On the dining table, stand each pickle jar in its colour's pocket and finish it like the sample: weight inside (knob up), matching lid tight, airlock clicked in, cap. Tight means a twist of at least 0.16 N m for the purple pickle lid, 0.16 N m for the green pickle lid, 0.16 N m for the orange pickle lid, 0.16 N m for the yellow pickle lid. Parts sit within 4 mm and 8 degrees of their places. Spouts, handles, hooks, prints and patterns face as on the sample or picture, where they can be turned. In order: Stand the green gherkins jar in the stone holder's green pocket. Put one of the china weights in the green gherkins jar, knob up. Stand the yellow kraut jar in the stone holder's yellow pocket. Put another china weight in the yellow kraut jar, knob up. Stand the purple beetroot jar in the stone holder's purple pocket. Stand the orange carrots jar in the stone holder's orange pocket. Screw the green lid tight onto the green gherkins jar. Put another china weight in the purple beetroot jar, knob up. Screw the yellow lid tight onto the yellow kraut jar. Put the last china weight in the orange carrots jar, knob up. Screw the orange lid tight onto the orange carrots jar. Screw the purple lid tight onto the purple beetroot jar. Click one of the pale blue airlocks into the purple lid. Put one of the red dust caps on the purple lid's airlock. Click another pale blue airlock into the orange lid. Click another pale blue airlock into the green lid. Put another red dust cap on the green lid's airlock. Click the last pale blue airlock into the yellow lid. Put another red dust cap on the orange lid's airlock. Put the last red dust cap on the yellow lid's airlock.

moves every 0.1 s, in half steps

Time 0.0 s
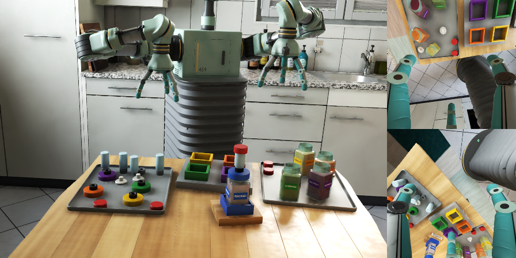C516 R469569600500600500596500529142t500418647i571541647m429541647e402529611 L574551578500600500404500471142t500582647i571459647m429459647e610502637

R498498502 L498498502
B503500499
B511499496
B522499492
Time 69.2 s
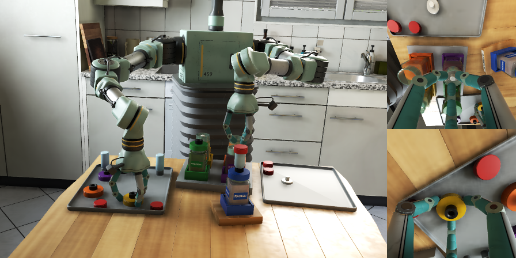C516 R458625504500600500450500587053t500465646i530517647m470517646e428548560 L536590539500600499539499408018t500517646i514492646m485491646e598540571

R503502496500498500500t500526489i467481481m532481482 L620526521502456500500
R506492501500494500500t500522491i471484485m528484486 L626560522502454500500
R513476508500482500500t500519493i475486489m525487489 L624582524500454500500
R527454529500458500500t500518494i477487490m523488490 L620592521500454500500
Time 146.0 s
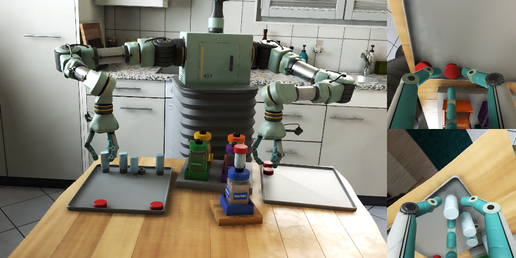C516 R426614557500600500594500535042t500470647i525514646m475514646e384542606 L567618566500600500542500409047t500531647i527484647m473484647e631558591

Rt500505500i497499500m503498500
Ri496498500m504498500
Rt500506500m504498500
Rt500505500i496498500m504498500
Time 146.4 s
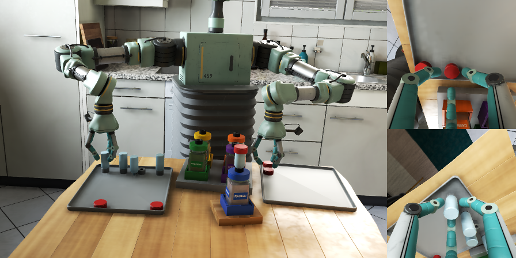C516 R426614557500600500594500535034t500475647i522513646m478513646e384542606 L567618566500600500542500409047t500531647i527484647m473484647e631558591

Rt500504500i496498500m504498500
Rt500503500i496498500
Rt500503499i497498499m503498499
Rt500509497i491494496m510494496
R503500496t500510496i490494495m511493495
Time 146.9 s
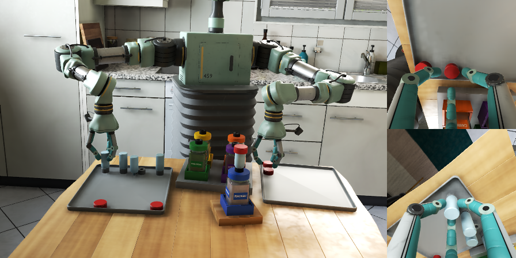C516 R426614557500600500594500535024t500481646i518510646m482510646e384542606 L567618566500600500542500409047t500531647i527484647m473484647e631558591

R503488496t500508497i492495496m509495496
R505470497t500506497i493496497m507496496
R511438496t500505498i494497498m506496497
R519410495i495497498m505497498
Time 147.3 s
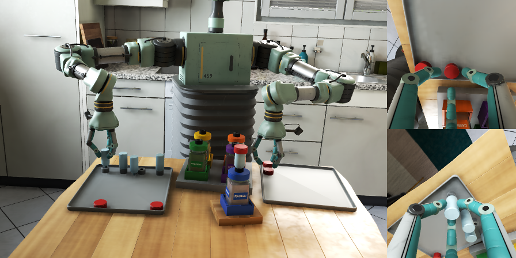C516 R427611557500600500594500535023t500481646i518510646m483510646e384541607 L567618566500600500542500409047t500531647i527484647m473484647e631558591

R538386490
R559380488
R586392483t500504498
R611412479
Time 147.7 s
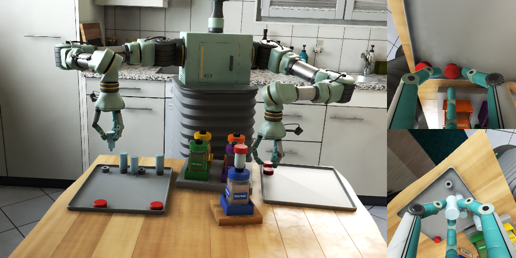C516 R433594556500600500594500535024t500481646i518510646m483510646e386539602 L567617566500600500542500409047t500531647i527484647m473484647e631558591

R630432474t500505498i494497497m507496497e549484409
R641446472i493496497
R645452473t500506497m508495496
R647456473t500507497i492496496
